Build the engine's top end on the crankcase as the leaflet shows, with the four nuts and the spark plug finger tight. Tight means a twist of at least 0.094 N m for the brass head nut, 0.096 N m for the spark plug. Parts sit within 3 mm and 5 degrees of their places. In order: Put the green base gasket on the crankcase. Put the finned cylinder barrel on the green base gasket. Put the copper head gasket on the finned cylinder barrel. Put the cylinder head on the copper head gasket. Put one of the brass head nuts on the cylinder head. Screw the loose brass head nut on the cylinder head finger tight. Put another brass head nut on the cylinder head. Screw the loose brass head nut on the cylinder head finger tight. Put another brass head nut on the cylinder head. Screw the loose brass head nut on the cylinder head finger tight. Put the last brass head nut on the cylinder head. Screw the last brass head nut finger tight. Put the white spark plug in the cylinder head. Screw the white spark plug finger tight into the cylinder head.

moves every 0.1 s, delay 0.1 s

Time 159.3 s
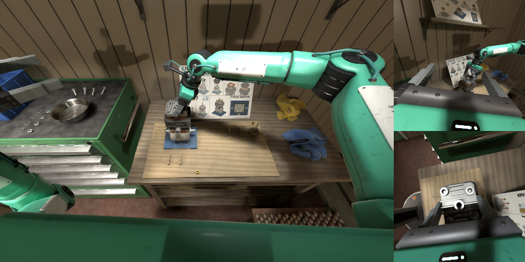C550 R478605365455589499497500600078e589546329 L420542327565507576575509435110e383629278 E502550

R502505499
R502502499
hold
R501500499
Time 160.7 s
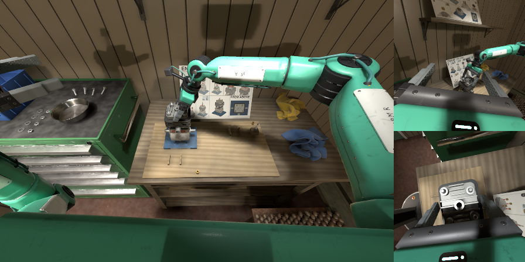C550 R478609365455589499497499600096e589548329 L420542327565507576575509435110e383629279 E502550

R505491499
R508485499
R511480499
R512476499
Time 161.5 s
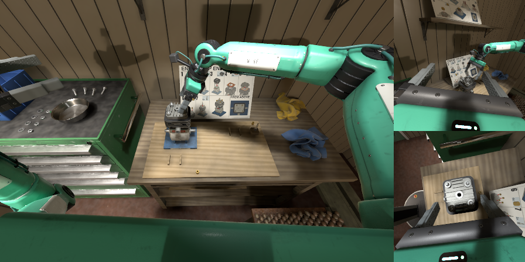C550 R484597366455589499497499600096e594543327 L420542327565507576575509435110e383629279 E502550

hold
hold
hold
R507500500500501499460e501495499
R514500503500503498460e506494497
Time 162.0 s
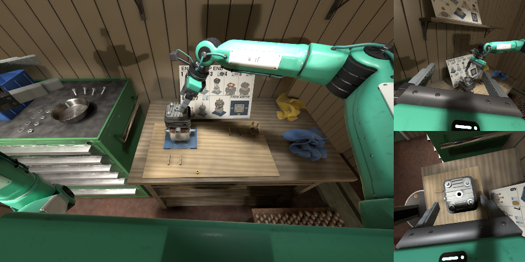C550 R484596366455589499497499600096e595542326 L420542327565507576575509435110e383629279 E502550

R525499506500507497460
R536501509500510496465
R545504511500512495500
R549510513499513494500
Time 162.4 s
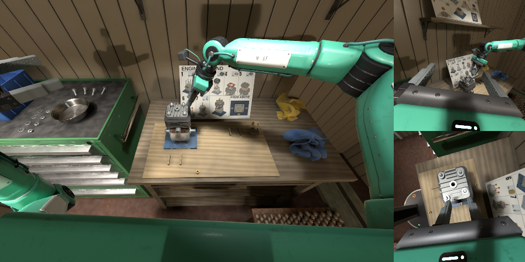C550 R494597368459591503506499600031e601539324 L420542327565507576575509435110e383629279 E502550

R549517513499514494500
R547522512499514494500
R546526511498514493500e516502492
R546528512498515493500e512503494
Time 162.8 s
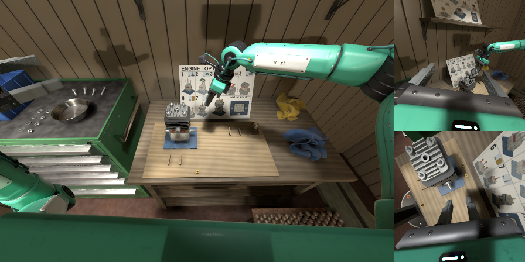C550 R513604374468594509526499597031e611540319 L420542327565507576575509435110e383629279 E502550

R546528512498515494500e512505494
R546529511497514494500
R545529510497514494500
R546529511497514494500
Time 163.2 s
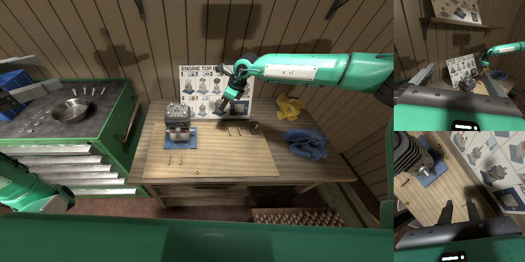C550 R533616380479597511546500589031e616541316 L420542327565507576575509435110e383629279 E502550

R545529510496514495500
R545528510496515495500
R545529510496515495500
R545529510496514495500
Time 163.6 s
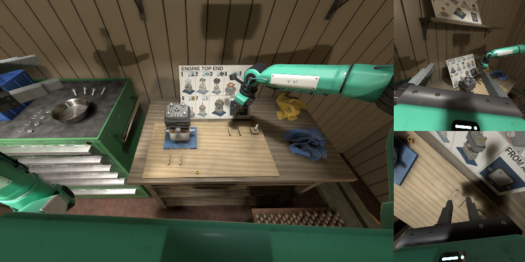C550 R552628385489599509563500577031e620546314 L420542327565507576575509435110e383629279 E502550

R545529510496514495500e499512502
R544528510496514496500
R540524509496513496500
R534521506496511497500
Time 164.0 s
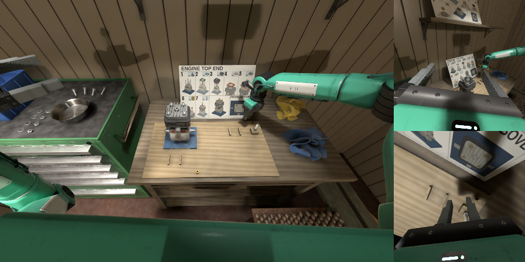C550 R570641390496600505578500563031e621552314 L420542327565507576575509435110e383629279 E502550

R524514505497508498500
R515509502498505498500
R507503501
hold
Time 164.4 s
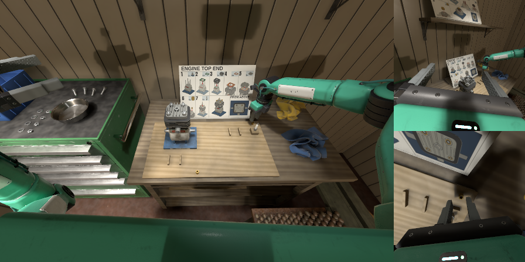C550 R581648393500600500585500552031e620556315 L420542327565507576575509435110e383629278 E502550

hold
hold
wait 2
R499500499
hold
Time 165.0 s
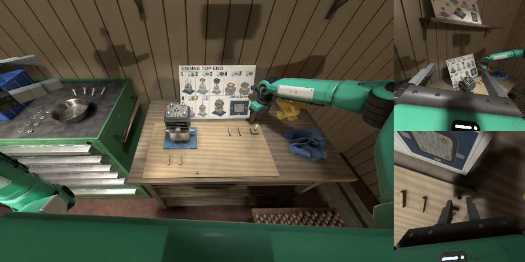C550 R581648393501600500585500552031e620556315 L420542327565507576575509435110e383629279 E502550

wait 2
R500500499
R501502499
R501505499
R501508499
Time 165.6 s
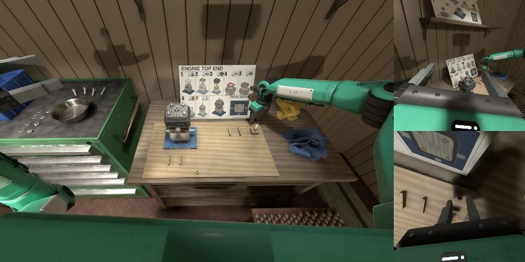C550 R581649393501600500585500552031e620557315 L420542327565507576575509435110e383629279 E502550

R501512499
R501515499501501500500
R500515499
R500513499
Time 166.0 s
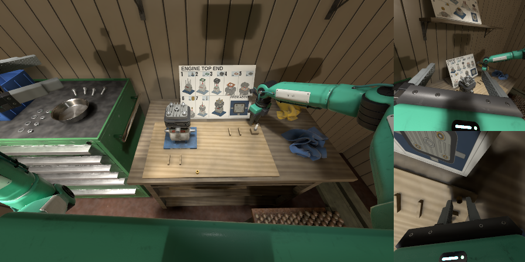C550 R582654393501600500586500552031e619560316 L420542327565507576575509435110e383629279 E502550

R500508499
R501504499
hold
hold
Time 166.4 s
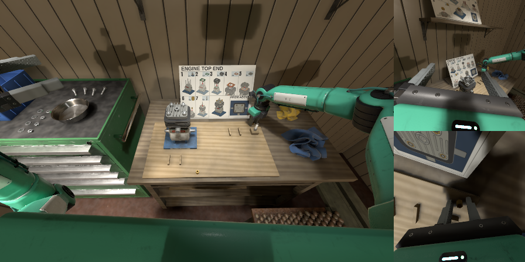C550 R581658393500600500586499551031e619562316 L420542327565507576575509435110e383629279 E502550

hold
R501502499500500500469
hold
hold
hold
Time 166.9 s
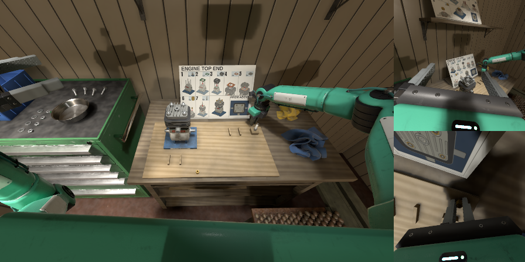C550 R582658393500600500586500551012e619562316 L420542328565507576575509435110e383629279 E502550

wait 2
R500499498
R498494498500498500500
R492486497500492500500
R485477497500484500500
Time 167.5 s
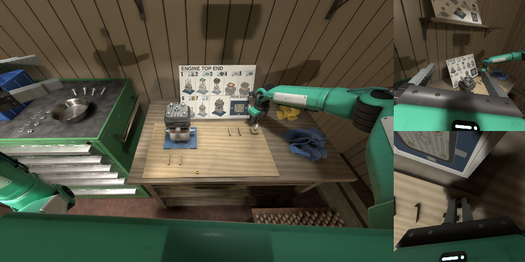C550 R581657393501600500585500552012e619562316 L420542327565507576575509435110e383629278 E502550

R474471495500473500500
R465467494500464500500e490482506
R458467493500458500500
R455467492500455500500
